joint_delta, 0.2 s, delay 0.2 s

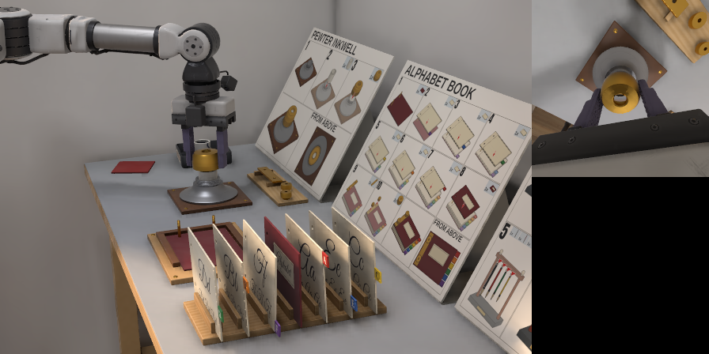R joints -46 92 94 92 89 86 -83, 794 2 79, 1 0 -100, 60 -80 0, 54. Torso joints 637. Base. Camera 32 -1422 556, 51 81 -30, 84 -54 -3

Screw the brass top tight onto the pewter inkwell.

R501492509500508492499490 B500500500
